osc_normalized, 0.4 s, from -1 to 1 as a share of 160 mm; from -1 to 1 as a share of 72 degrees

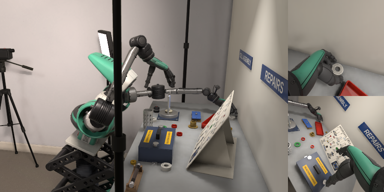R 435 -245 332, 0 -1 -100, 91 42 0, 96, tips 15 -12 123, 21 106 124, 4 106 125, -13 107 122, -28 104 102. L 854 283 25, 35 -61 -71, -87 -50 1, 35, tips 15 -12 124, 15 -81 126, 6 -44 74, -10 -40 66, -22 -39 59. Base. Camera 571 -1460 629, -16 95 -28, 99 17 1

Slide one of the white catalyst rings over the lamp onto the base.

[0.000, 0.000, 0.000, 0.000, 0.000, 0.000, -1.00, 0.000, 0.000, 0.000, 0.000, 0.000, 0.000, 0.000, 0.000, 0.000, 0.000, 0.000, 0.000, 0.000, 0.000, 0.000, 0.000, 0.000, -0.045, -0.003, -0.006, 0.006, 0.44, 0.003, -0.037, -0.003, 0.000, 0.040, 0.000, 0.000, 0.000, 0.000, 0.000, 0.000, 0.000, 0.000, 0.000, 0.000, 0.000, 0.000, 0.000]
